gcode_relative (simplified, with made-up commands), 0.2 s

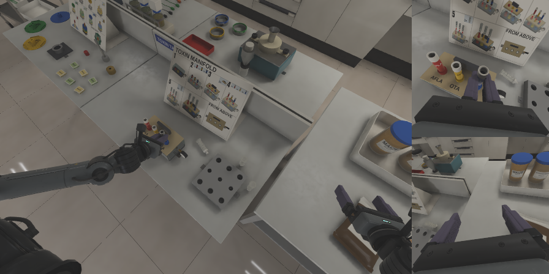R 512 -307 279, 80 17 -58, 21 -98 0, 94. L 436 362 146, 79 5 -61, 6 -100 0, 15. Base. Head 29 63. Camera 215 31 836, 40 22 -89, 49 -87 0

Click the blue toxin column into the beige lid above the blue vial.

T2 G91 G1 X0.3 Y-0.4 Z-2.5 A0.2 B0.1 C0.0 S0.5
